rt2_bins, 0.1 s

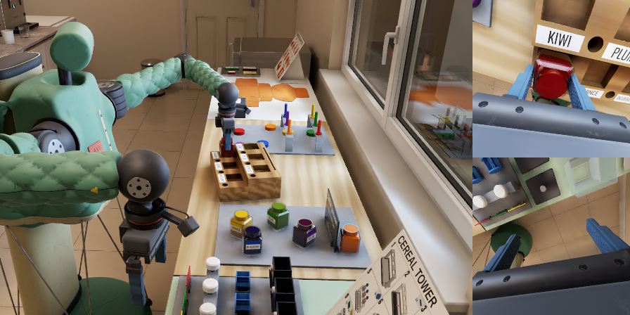R 564 -686 292, 0 0 -100, 0 -100 0, 110. L 511 352 107, 0 0 -100, 31 -95 0, 56. Base. Camera 825 -1337 860, -14 89 -43, 99 17 2

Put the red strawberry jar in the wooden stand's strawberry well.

0 128 128 128 128 128 128 0 128 128 126 128 128 128 153 128 128 128
